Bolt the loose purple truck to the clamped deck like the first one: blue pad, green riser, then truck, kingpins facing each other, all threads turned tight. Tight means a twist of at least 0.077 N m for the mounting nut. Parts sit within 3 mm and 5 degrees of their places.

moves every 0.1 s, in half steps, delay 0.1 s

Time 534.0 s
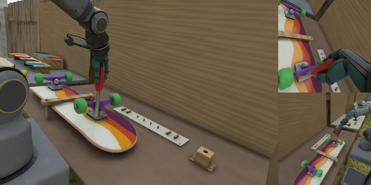C517 R468538397500600500521500598020t511522604i518556605m503555604e431471303

R503500501500550500500t507524491m501492497
Rt510523492m501492497
Rt512521493i499487496
R504498499501504502500t512519494i499489496m500493497
Rt513517495i499490497m500494498
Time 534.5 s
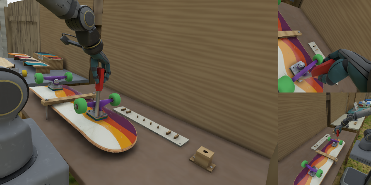C517 R468538397500600500550500587019t506523603i518555605m504555605e423471305

Rt513516496i498491497
R502500499t507509498i499495498m500497499
R502502499500500500500t500501500i500499500m501500500
R503504501500496500500t499499500i501500500m500501500
R503504501500490500500t499499500i500501500m500502500
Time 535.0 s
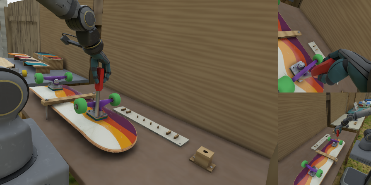C517 R468538397499600501550500586021t507522604i519556605m503554605e423471305

R503504501498466501500t500498500i499502500m500503500
R502502499498428501500t500498500i499502500m500503500
R502500499500410500500t503492500i499508500m500508500e586500487
R503500501502430499500t505494500
R503500501t505496500i500505500
